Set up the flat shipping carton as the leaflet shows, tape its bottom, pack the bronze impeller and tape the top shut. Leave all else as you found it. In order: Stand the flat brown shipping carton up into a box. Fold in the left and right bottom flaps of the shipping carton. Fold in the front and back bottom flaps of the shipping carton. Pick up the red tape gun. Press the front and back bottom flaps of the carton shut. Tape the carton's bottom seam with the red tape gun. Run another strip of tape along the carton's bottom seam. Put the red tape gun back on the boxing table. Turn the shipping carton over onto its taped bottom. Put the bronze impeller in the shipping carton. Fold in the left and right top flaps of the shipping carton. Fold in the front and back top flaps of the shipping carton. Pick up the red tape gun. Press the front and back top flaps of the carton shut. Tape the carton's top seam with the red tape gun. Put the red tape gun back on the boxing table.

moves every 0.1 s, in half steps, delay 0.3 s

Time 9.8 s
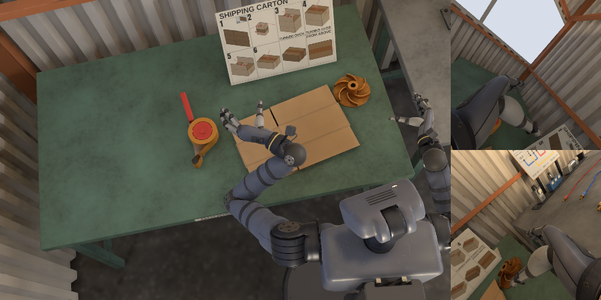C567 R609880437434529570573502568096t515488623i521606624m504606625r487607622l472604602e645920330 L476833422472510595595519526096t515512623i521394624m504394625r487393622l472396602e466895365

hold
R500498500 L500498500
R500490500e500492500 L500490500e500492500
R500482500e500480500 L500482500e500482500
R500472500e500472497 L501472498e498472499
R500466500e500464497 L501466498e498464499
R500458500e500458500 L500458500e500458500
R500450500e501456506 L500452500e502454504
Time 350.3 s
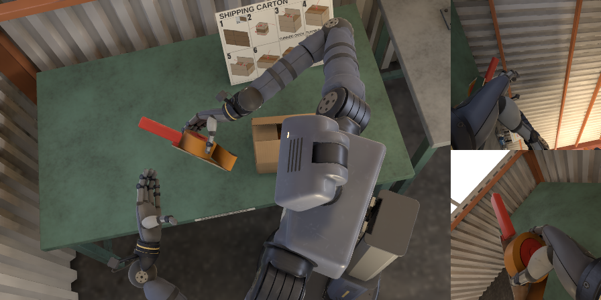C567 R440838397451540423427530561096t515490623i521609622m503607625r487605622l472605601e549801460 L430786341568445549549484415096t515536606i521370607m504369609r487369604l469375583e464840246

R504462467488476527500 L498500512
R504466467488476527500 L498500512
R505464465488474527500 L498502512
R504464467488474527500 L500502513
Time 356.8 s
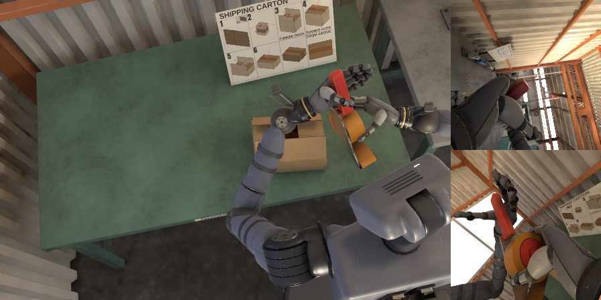C567 R553815396413500451452486586096t515490623i521609622m504607625r487605622l472605601e677805365 L555775403578445470456486411096t515516621i521398625m504397625r488394621l472397603e475839335

Lt500493501i500505500m500505500r500506500l501504502
Lt500496501i500503500m500503500r500502500l500501501
Lt502484500i500514500m500514500r500515501l498506503
Lt503473501i501513501m499511501r498514501l496512504
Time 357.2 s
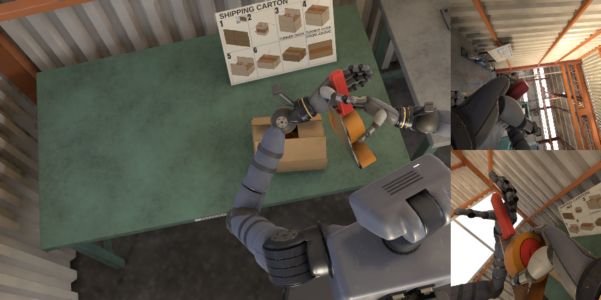C567 R553815396413500451452486586096t515490623i521609622m504607625r487605622l472605601e677805365 L555775403578445470456486411091t515509624i521404625m504402625r488401621l472401605e475839335

Lt503468501i502515500m499514499r497515500l497514505
Lt503467496i502515498m500515497r498515498l498514504
Lt504465489i501515498m501515497r500515498l499514502
Rm500480501 Lt505466485i500515497m501514496r501514497l500514502
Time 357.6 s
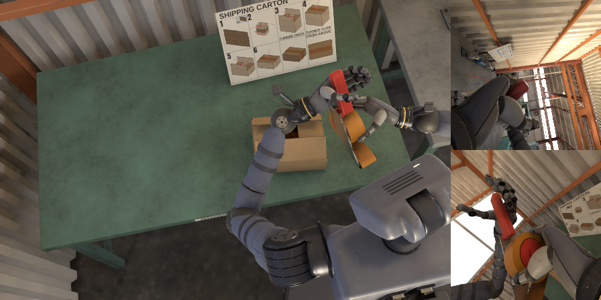C567 R553815396413500451452486586096t515490623i521609622m504607625r487605622l472605601e677806365 L555775403578445470456486412062t517493625i521418626m504414626r487415622l470408608e475839335

Lt505469481i499514496m501513495r502514496l502514501
Lt505473477i499514495m500513494r502513495l504513499
Lt504476475i498514495m500513494r502513494l505513499
Lt503477474i498514495m500512493r502512493l505512498
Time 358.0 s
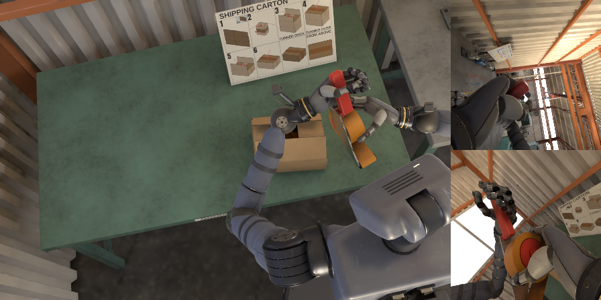C567 R553815396413500451452486586096t515490623i521609622m504607625r487605622l472605601e677806365 L555775403578445470456486412002t521450617i523435624m505432622r486432620l468426612e475839335

Lt503479473m500511492r501512493l505512497
Lt502482478m500511492r501511492l505512497
Lt501484485i498510499m501508497r501508497l502506498
Lt502489495i498512497m501509490r501510491l501503498
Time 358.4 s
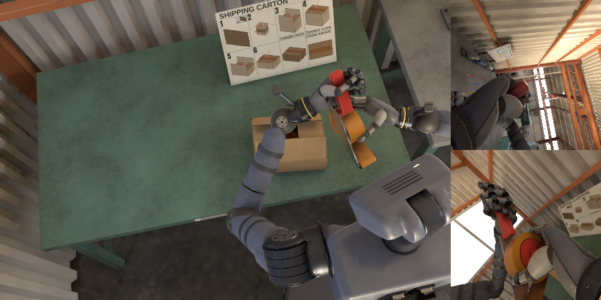C567 R553815396413500451452486586096t515490623i521609622m504607625r487605622l472605601e677806365 L555775403578445469456486411000t523435605i524435624m505448615r488449613l473441612e475840335

Li498513496m500509490r501509491l502503498
Li498515495m500508490r502509490
Lt502489492m500507489r502508490l502502500
Li498516495m500506489r501507489
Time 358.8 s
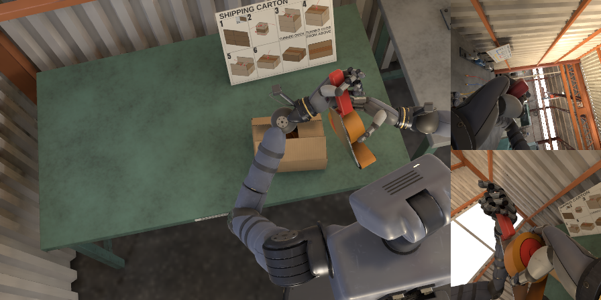C567 R553815396413499451452486586096t515490623i521609622m504607625r487605622l472605601e677806365 L555774403577445469456487411000t522432603i523433624m505460607r490461605l475449610e476840335

Lt502489491m500505489r501506489
Lm500503492r500504490
Lt502488491m500503491r500504490
hold
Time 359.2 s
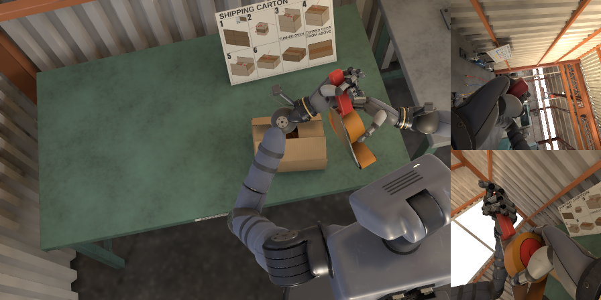C567 R553815396413499451452486587096t516490623i521609622m504607625r487605622l472605601e677806365 L555774403578445469456488411000t523432604i523432624m506470591r492473591l475449610e476840334

Lm500499495r500499495
hold
hold
Rt497524502i499477505m500483501r503492502 Ll504503499
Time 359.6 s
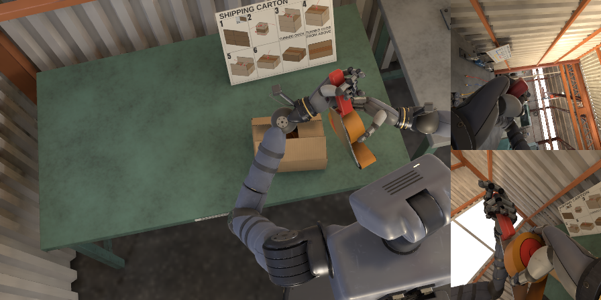C567 R553815396413499451452486587096t515490623i521609622m504607625r487605622l472605601e677806365 L555774403577445469456488411000t523432605i523432624m505473584r492477579l475449610e476840334

Rt499511502i499489504m500492501r501496501
Rt500499500i500501500m500501500r500501500 Lr500500501
Rt500498500i500501499m500502499r500501500l500502499
Rt500498500i500500499m500502498r501503499l500504498
R500502500t500499500i500503498m500504498r500504498l500505497
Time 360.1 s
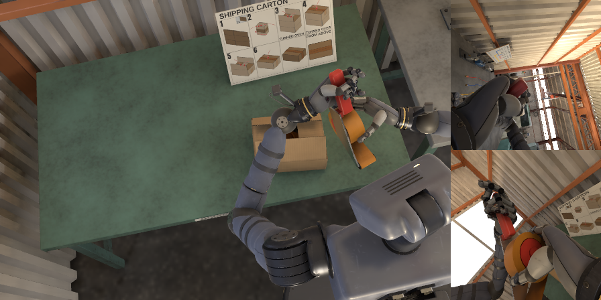C567 R553815396413499452452486587096t515489623i521611622m503608625r487606622l472605601e677806365 L555774403578445469456488411000t523433605i523432624m505472583r492475577l475448610e476840334

Rt500493497i500509494m500509494r500508495l500507494
Rt500488492m500507495r500508495l501505496
Rt499490493i500502498m501503497l500504497
Rt499497497i500498502
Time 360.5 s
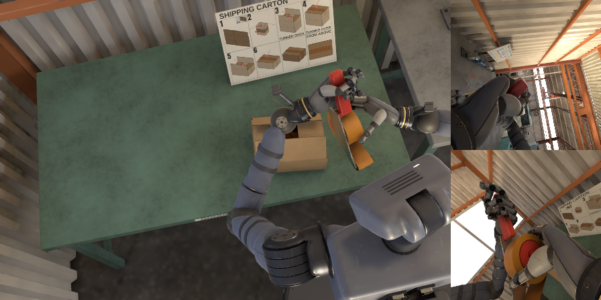C567 R553815396413500451452486586096t516485622i521613620m503611623r487610620l471610599e677806365 L555775403578445469456487411000t523433605i523432624m505472583r492475578l475449610e475840334

Rt502502501l499500500
Rt502502502l500499500
Rt502501501
Rt498501500
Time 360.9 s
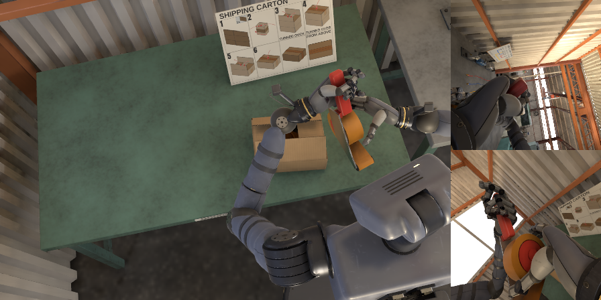C567 R553815396413500451452486586096t515476616i521617618m504616619r487617616l472614595e677806365 L555775403578445469456486411000t523433605i523432624m505472583r492475579l475449610e475840334

Rt498501500l500500501
hold
Rl500501500
hold
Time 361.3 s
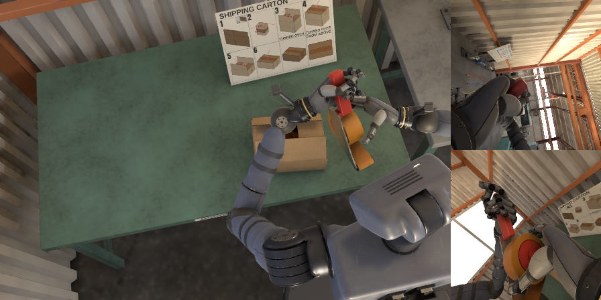C567 R553815396413500451452486586096t516478618i521616619m504616619r487617616l472613595e676806365 L555775403578445469456486411000t523433605i523432624m505472583r492475579l475449610e475840334

hold
R507500504
R519498508
R536498519
R550500528
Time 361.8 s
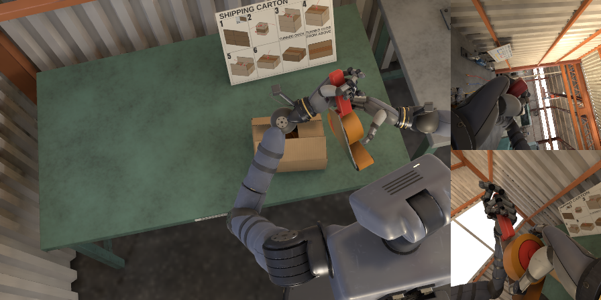C567 R553815396413500451452486586096t515478618i521616619m504616619r487617616l472614595e676806365 L555775403578445469456486411000t523433605i523432624m505472583r492475579l475449610e475840334

R557502531
R555500530
R541500523
R524500515
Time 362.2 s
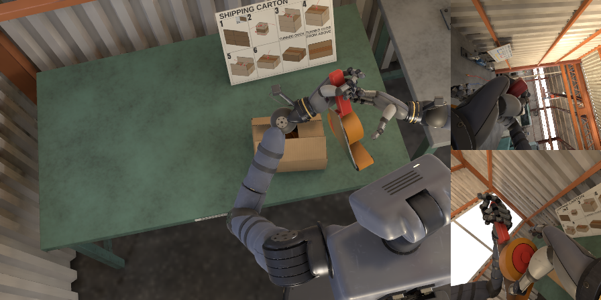C567 R562815401413500451452486586096t515478618i521616619m504616619r487617616l472614595e680802364 L555775403578445469456486411000t523433605i523432624m505472583r492475579l475449610e475840334

R511500506
hold
hold
Lt495490495i498507501m501498497r500498497l499496500
